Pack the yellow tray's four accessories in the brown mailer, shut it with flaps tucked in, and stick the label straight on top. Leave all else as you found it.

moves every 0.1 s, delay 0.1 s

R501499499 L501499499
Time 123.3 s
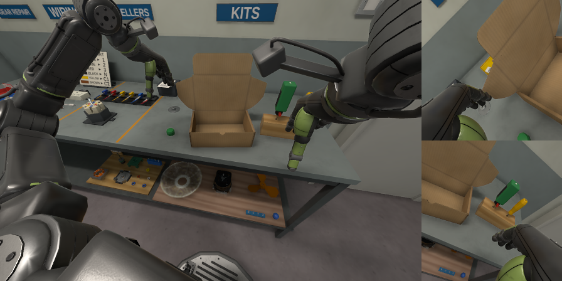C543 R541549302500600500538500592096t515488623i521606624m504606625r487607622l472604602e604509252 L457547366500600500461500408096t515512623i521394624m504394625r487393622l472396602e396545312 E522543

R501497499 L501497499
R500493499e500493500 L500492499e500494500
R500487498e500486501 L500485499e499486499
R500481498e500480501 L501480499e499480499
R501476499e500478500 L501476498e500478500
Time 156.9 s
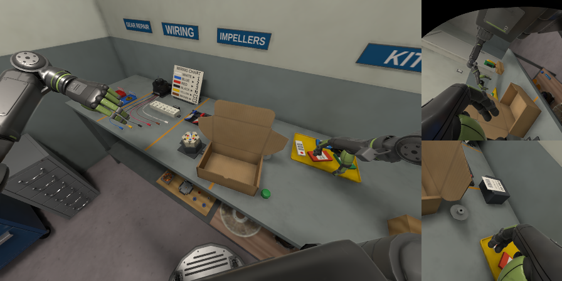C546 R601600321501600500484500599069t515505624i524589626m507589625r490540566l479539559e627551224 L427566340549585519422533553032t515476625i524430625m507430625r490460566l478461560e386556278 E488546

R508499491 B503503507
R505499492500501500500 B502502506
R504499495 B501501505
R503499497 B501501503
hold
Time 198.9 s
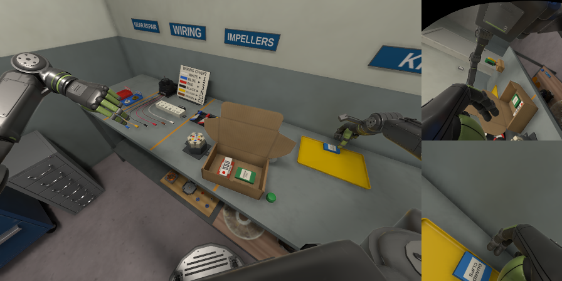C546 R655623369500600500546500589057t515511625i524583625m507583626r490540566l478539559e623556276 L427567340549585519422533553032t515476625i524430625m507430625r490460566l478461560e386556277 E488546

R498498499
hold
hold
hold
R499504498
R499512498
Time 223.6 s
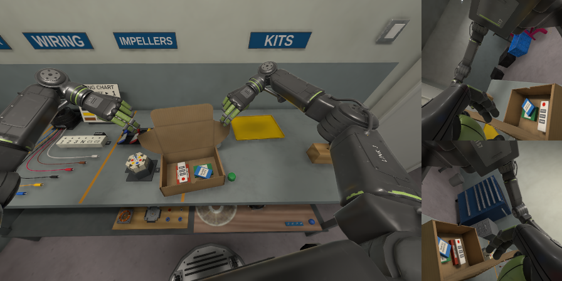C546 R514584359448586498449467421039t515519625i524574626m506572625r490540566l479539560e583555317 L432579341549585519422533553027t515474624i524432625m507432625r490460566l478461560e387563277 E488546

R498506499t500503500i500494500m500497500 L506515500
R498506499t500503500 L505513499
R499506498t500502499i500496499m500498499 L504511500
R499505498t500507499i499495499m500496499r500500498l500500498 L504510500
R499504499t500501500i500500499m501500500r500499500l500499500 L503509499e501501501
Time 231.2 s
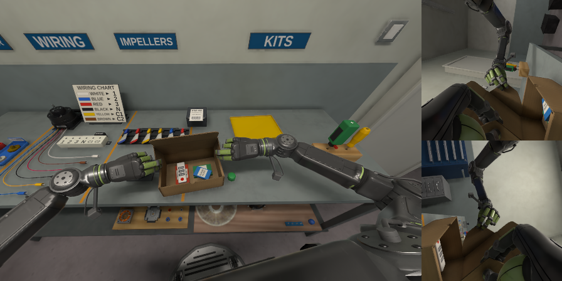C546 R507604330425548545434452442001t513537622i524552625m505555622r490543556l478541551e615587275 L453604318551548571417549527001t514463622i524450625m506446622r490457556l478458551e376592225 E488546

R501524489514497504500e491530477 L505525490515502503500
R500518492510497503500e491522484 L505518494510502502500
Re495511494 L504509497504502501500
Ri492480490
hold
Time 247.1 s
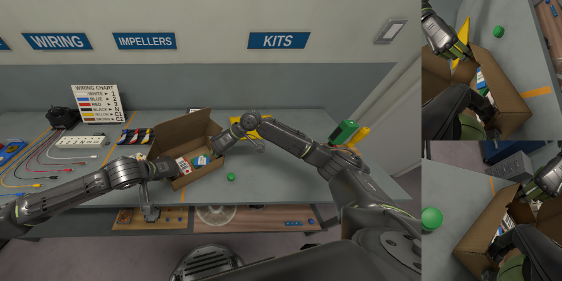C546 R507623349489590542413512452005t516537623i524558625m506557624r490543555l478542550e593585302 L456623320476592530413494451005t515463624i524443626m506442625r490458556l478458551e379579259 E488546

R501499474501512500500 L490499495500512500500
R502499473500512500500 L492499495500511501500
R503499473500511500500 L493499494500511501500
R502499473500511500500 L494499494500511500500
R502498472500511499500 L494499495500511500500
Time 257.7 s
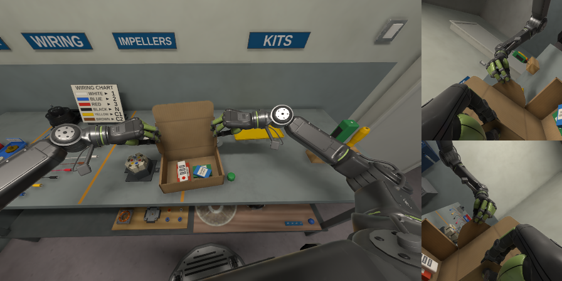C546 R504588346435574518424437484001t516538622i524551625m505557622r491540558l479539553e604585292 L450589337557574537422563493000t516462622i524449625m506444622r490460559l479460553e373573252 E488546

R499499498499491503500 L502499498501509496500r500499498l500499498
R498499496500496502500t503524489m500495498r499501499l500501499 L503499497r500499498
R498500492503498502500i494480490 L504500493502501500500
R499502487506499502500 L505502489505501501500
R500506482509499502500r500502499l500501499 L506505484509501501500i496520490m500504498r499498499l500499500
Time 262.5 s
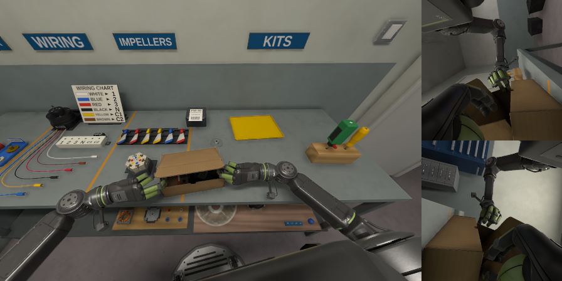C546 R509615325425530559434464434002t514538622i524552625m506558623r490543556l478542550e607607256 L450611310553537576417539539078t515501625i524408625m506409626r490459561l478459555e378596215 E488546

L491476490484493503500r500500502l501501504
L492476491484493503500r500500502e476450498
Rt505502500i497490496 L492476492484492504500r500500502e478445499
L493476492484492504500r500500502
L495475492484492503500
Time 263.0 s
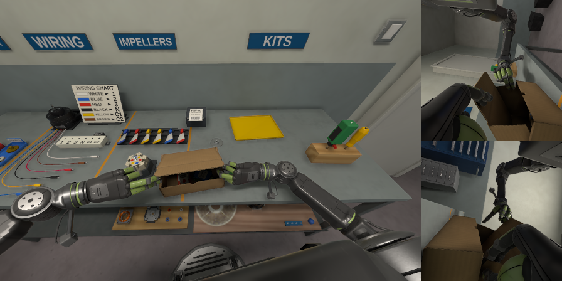C546 R509615325425531558434464434003t514538623i524553625m506559623r490543556l478542550e607607256 L445600305541560568411542517096t515510624i524396625m507396626r490459564l478461559e368574214 E488546

Ri498490496 L497474493484492502500m498499499r500501501
L500474495484492502500
L502474497484492503500m498498499
L505474497483492503500m500499500
L507475498483492503500
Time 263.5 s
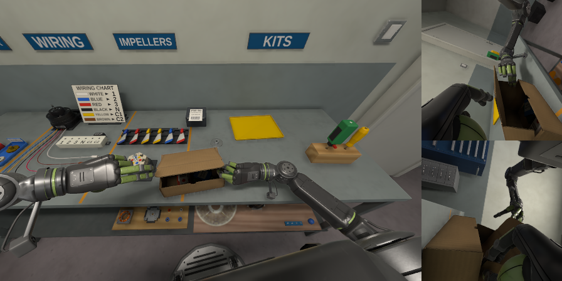C546 R509615325425531558434464434003t514537623i524552625m506559623r490543556l478542550e607606256 L443586301527582550407536490096t515510624i524396625m506395625r490460566l478461559e365561217 E488546

L510476499483492502500
L515477501483491502500
L523479503484491503500
L533483506485492503500
L543490509487493502500
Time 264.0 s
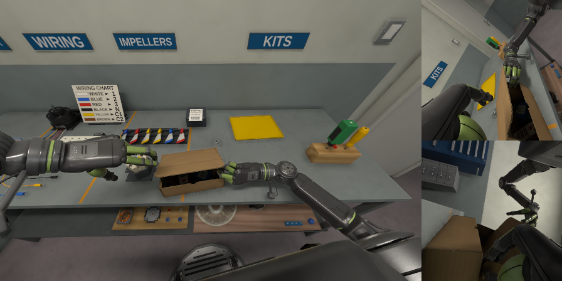C546 R509615325425531558434464434003t514537623i524552625m506559623r490543556l478542550e607606256 L450576300517594528408525469096t515510624i524396625m506395625r490460566l478461559e367569238 E488546

L549495510489494502500
L550498510490495501500
L547498510491496501500
L537499507494497500500
L524499504496498500500
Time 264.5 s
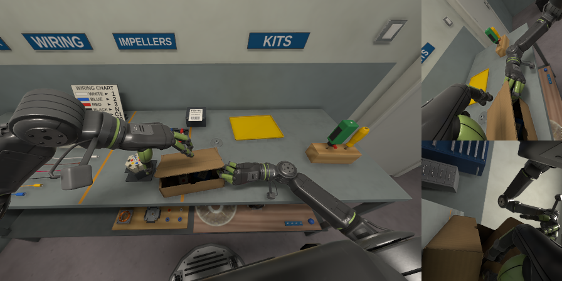C546 R509615324425531558434464434003t514538623i524553625m506559623r490543556l478542550e606606255 L476574304510599508412512455096t515510624i524396625m506395625r490460566l478461559e387567277 E488546

L511499501
hold
L499499499
hold
hold
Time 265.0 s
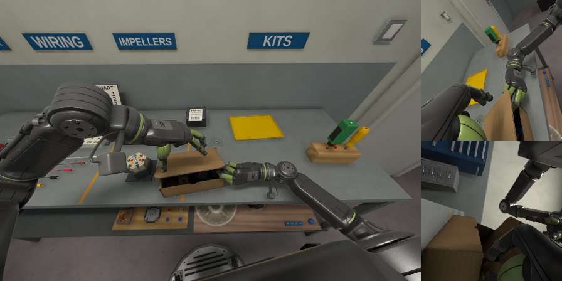C546 R509615324425531558434464434003t514538623i524553625m506559623r490543556l478542550e606606255 L481574305510599505412511454096t515510624i524396625m506395625r490460566l478461559e390567280 E488546

hold
hold
L499499499
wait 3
L501509496500499500500
L502518493500498500500
L501523493500498499500
L501523496
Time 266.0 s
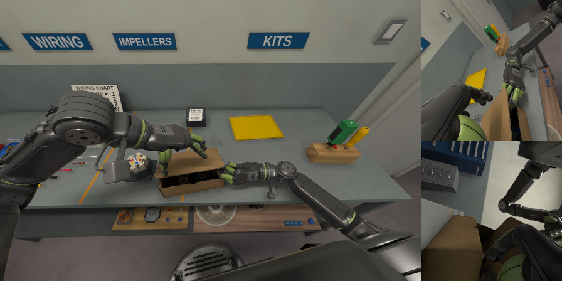C546 R509615324425531558434464434003t514538623i524553625m506559623r490543556l478542550e606606255 L481579303510599506413512452096t515510624i524396625m506395625r490460566l478461559e389571277 E488546

L500521498
Rt506503499 L500517499
L499509499
L500502499
hold
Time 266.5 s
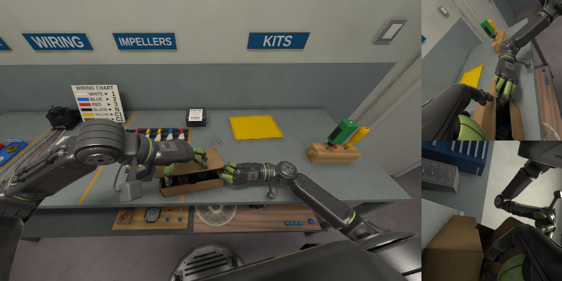C546 R509615324425531558434464434003t514538622i524552625m506559623r490543556l478542550e606606256 L482588303511599505413512452096t515510624i524396625m506395625r490460566l478461559e388576275 E488546

hold
Rt505502500i498492497
R500499498t502501500i499497499
R501498498t500499500i500501500m500501500
R501497498t500497500i500503500m500504500
R501496497t500494500i500504499m500506500
R502496496t501479502i500522500m500518502r500498504l500499503
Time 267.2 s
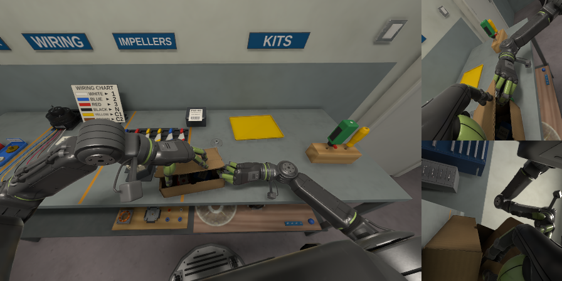C546 R509614324425531558434464434009t514535622i524556625m506562623r490543556l478542550e607606255 L482588303511599505413512452096t515510624i524396625m506395625r490460566l478461559e388576274 E488546

R505493494498499499500t501468502i500530500m500527503r500499504
R509489493495498499500t501461501i500538500m500536502r500498507l501498506
R516486494493499497500i500532499m500529501l501499503e519477502
R522484497491501494500t501483499m500516500r500500504l500500502
R528482505489503491500m500505499r500500502l500500502
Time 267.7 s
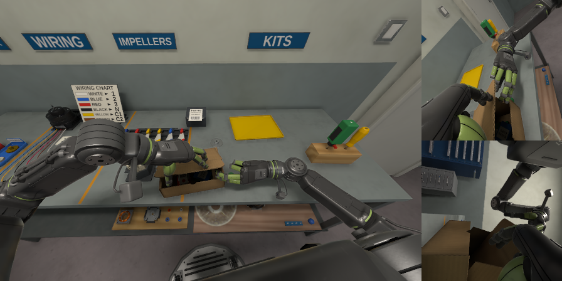C546 R516609321426541554433461437096t515492624i524603625m506603626r490541563l479540556e615596255 L482587303511599505413512452096t515510624i524396625m506395625r490460566l478461559e388576275 E488546

R528483514488504489500m500501499r500500502
R519486525487504488500
R509489535487505487500r500500502l500500502
R503491542487506487500e489495541
R499492545488506487500e477512542
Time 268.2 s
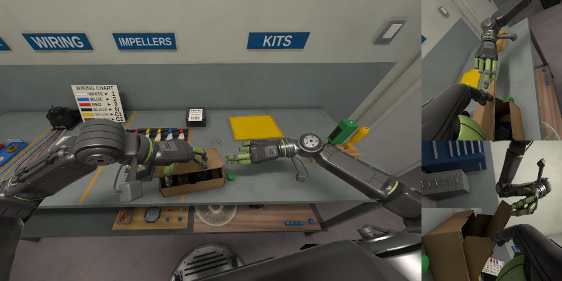C546 R526604336442568546420464453096t515490624i524605625m506604625r490541566l478539559e619582270 L482587303511599505413512452096t515510624i524396625m506395625r490460566l478461559e388576275 E488546

R494493543488505487500l501500501e471513546
R490494540487505487500
R482496533487506487500
R474497526488506487500
R466500518488506487500
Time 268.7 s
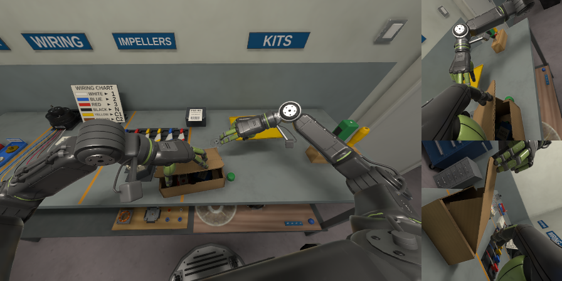C546 R520603355465588531409475468096t515490624i524605625m506604625r490541566l479539560e602585295 L482588302511599505413512452096t515510624i524396625m506395625r490460566l478461559e388576274 E488546

R460503513488506488500
R455506509488505488500
R454507508488505488500
R454506507488505487500
R456506507489505488500
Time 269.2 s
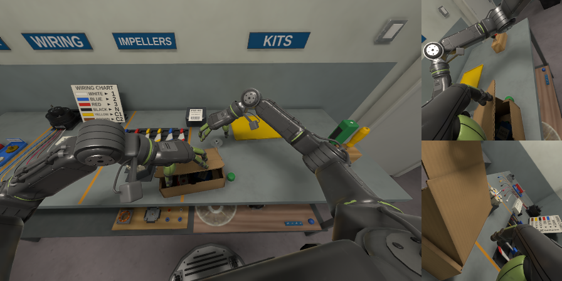C546 R497607361489599510402491482096t515490624i524605625m506604625r490541566l479539560e577581313 L482588302511599505413512452096t515510624i524396625m506395625r490460566l478461559e388576274 E488546

R465505505491504491500
R476503503494503494500
R488501501497502497500
hold
R501499499
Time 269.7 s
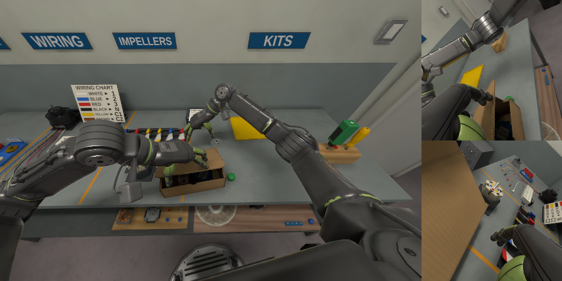C546 R486609362500600499401500487096t515490624i524605625m506604625r490541566l479539560e562578318 L482587302511599505413512452096t515510624i524396625m506395625r490460566l478461559e389576274 E488546

R501499499501500500500
hold
R499500498
R492505496
R483511493
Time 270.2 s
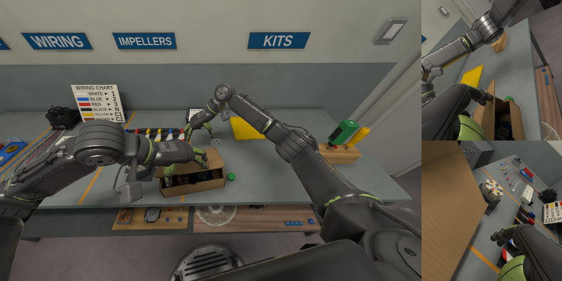C546 R485610362500600500401500487096t515490624i524605625m506604625r490541566l479539560e562578318 L482588302511599505413512452096t515510624i524396625m506395625r490460566l478461559e388576274 E488546

R476516490
R473517489e484506499 L499501499
R476517487 L499506498500500501500
R482514486 L498512498
R490510486 L498517498502502497500
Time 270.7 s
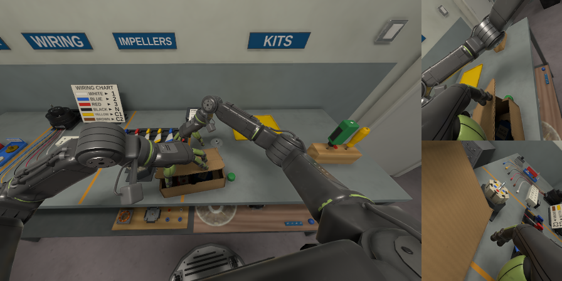C546 R473619357500600500401500487096t515490624i524605625m506604625r490541566l479539560e556581318 L482589302510599506413512452096t515510624i524395625m506395625r490460566l478461559e388576274 E488546

R498504488 L497520498505504492500
R501501492 L496521501506507489500
L496520504506509488500
L495519510505509491500
Ri503499500 L495518514504509495500t492498500
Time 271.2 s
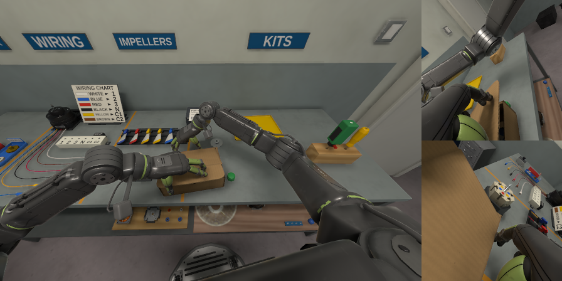C546 R472621354500600501401500488096t514490623i520604625m506604625r490541566l479539560e556584317 L480600303529595511412531464096t526514623i524396625m506395625r490460566l478461559e382586258 E488546

R500500497499498500500t501500500i503500500 L495515515504508502500
Ri507500500 L495512515504507509500t485494502
Rt502500500 L496507513503506514500t482495502
Ri510501500 L497505513500505519500t479495502m500505502
Rt503500500i511501500 L497503514498505523500t476494501m499509503
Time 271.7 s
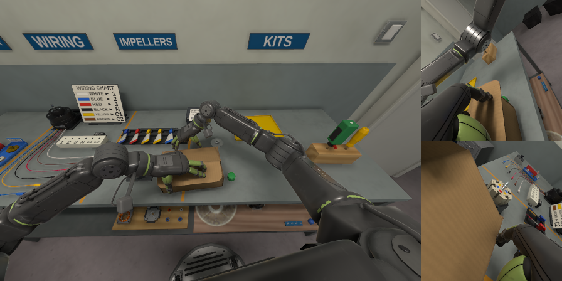C546 R472621356500600501401500490096t513489623i517603624m506604625r490541566l479539560e556584318 L479604307518597514406521474096t534512622i524394624m508386621r490460566l478461559e384585263 E488546

L497504514498504525500t478495502i500503501m498511504
Rt504500500i512501500 L497505513498504525500t482491503i500505502m497515505r500499498l501500499
Rt503499500i507498500 L499504506500503521500t499491502i500505501m497510502r500500497l501500497
Rt500499500i505495501 L500507500504502515500t502503499i500499499m498501500r500500501l500500501
Ri502493502 L500510495506501508500t501507498i499496499r500500502
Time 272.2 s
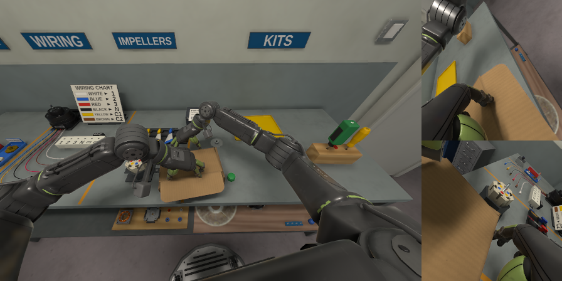C546 R472621353500600500401500488096t517489623i527605624m506604625r490541566l479539560e556584316 L476606311485598515403488480088t515502626i525400626m506399626r490460564l479461557e392578276 E488546

Rt498500500i502492502 L499507496505500503500i499495499r500500502l500500502
Ri501491503 L499503499i498496499m500498500e498498499
Ri500489503
Ri499488503
hold
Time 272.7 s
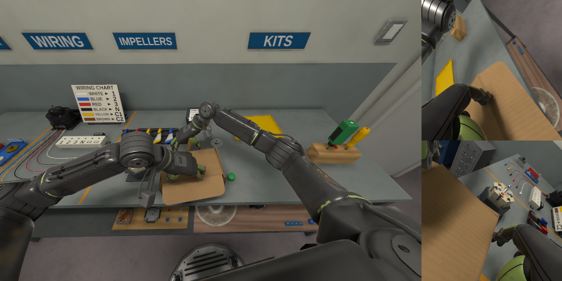C546 R471621353500600500401500487096t515489623i526599626m506604625r490541566l479539560e556584317 L476609310483597519403487480096t515510623i525394624m506394625r490460566l479461560e392577276 E488546

Li497501500
R503500499i499493501 L501498501500499500500m501501501
L501491501498497496500
L502483502497495492500
Ri500495501 L502477501495494489500
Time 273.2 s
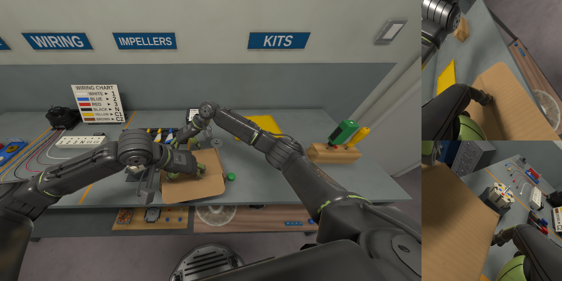C546 R472621353500600500401500487095t515489623i524594627m506604625r490541566l479539560e556584316 L477605311488598516403492477096t515510623i523398626m507395626r490460566l479461559e391577276 E488546

Ri500496501 L503474501495494488500
L503473500495494487500i501496499m500500499
L503473499495494487500i502497499
Ri500499500 L503472496496493488500
L503472492498492490500
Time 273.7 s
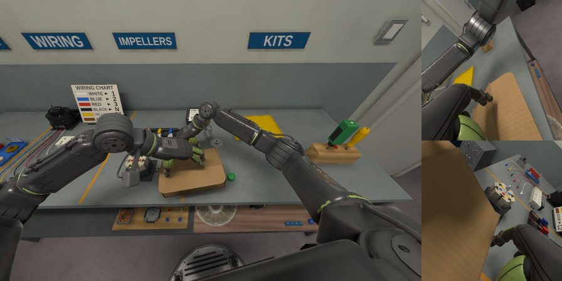C546 R472621353500600500401500487094t515489623i524593628m506604625r490541566l479539560e556584316 L478593310508599507406510467096t515510623i523397625m507396625r490460566l479461559e388576273 E488546

Ri499500500 L503473486500491493500
L503474483501491495500
Ri500501500 L502478484501493496500
L502484488501494498500
Ri501501499 L501491493
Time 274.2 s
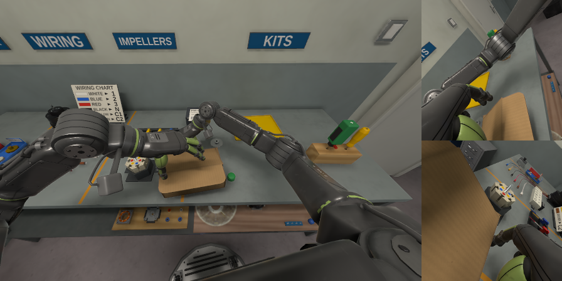C546 R472621353500600500401500487095t515489623i523594627m506604625r490541566l479539560e556584317 L480579303518598510415520452096t515510623i524396625m507396625r490460566l479461559e385572272 E488546

Ri500501499 L501496497
Ri500502499
Ri500500501
Ri501505500
Ri501508498 L501499499
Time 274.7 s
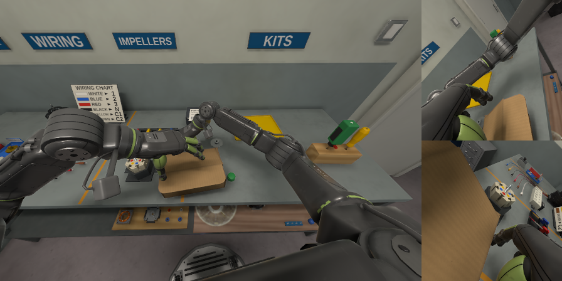C546 R472621353500600500401500486096t515489623i523597627m506604625r490541566l479539560e556584316 L480578303517598510415520452096t515510623i524396625m507396625r490460566l479461559e385571272 E488546

Ri501508498 L502499499
Ri501506498 L503499499
Ri501507498
hold
Ri500505498
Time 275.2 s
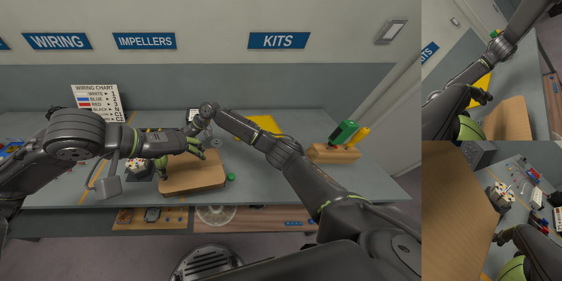C546 R472621353500600500401500486096t515489623i524605624m506604625r490541566l479539560e556584316 L480578303517598510415520452096t515510623i524396625m507396625r490460566l479461559e385571272 E488546

Ri500502499
Ri500499500 L501503496500500499500
Ri500497501 L502509492501501498500
L503516488501502498500
L504521486501503498500
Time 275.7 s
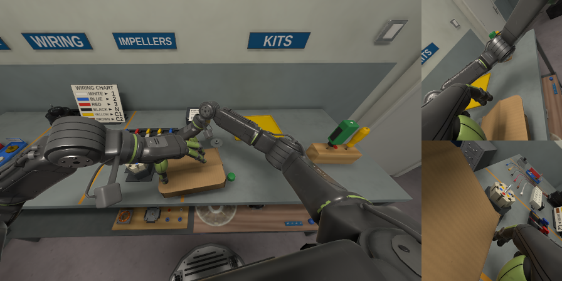C546 R472621353500600500401500486096t515489623i524605624m506604625r490541566l479539560e556584316 L481582300520597511415522453096t515510623i524396625m507396625r490460566l479461559e384574270 E488546

L504524486501503498500
L503524487501503498500
L502523491501502499500
L502521496501502500500
L501519499
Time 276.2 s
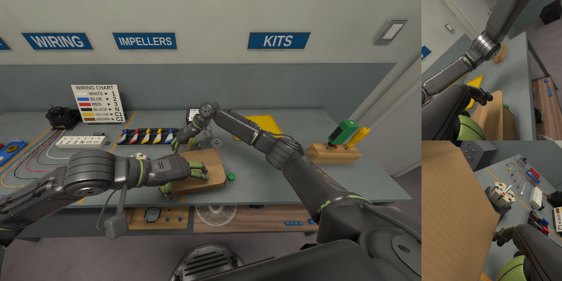C546 R472621353500600500401500487096t515489623i524604625m506604625r490541566l479539560e556584317 L482595295523597511413526458096t515510623i524396625m507396625r490460566l479461559e382583262 E488546

L500517500
L500511500500500500500
L501504500
hold
hold
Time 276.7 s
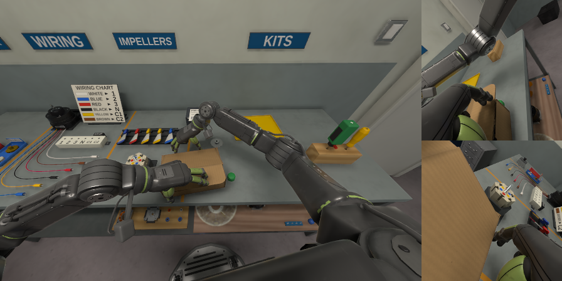C546 R472621353500600500401500486096t515489623i524604625m506604625r490541566l479539560e556584317 L482600295523597511413526458096t515510623i524396625m507396625r490460566l479461559e382585259 E488546

L501499499
hold
hold
hold
R502499500
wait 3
L500500503500500499500
L498501507501501498500
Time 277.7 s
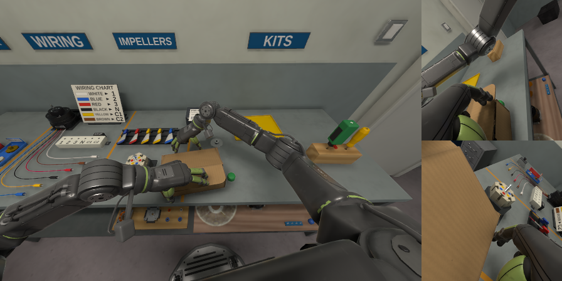C546 R472621353500600500401500486096t515489623i524604625m506604625r490541566l479539560e556584317 L482600296523597511413526458096t515510623i524396625m507396625r490460566l479461559e382586259 E488546

L497500509502502497500
L498498509502503497500
L498498509501503497500
L498498509501503497500
L498500509502504497500
